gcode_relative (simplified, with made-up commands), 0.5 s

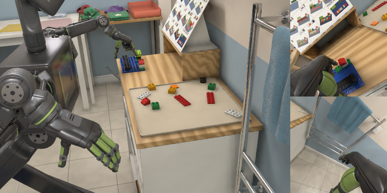R 240 -440 243, 0 0 -100, 100 0 0, 96, tips 15 -12 123, 21 106 124, 4 106 125, -13 107 122, -28 104 102. L 255 644 87, 2 0 -100, -99 -15 -2, 70, tips 15 13 123, 15 -102 125, 6 -43 76, -10 -40 66, -21 -40 59. Base. Camera 391 -976 679, -3 88 -47, 100 0 -6

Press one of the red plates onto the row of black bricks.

T1 G91 G1 X-0.3 Y0.2 Z0.1
T2 G91 G1 X12.2 Y-18.0 Z31.3 A0.0 B0.0 C0.0 S46.6
T2 M100 (thumb) 0.1 -18.4 -2.8
T2 M100 (index) -0.1 15.3 1.0
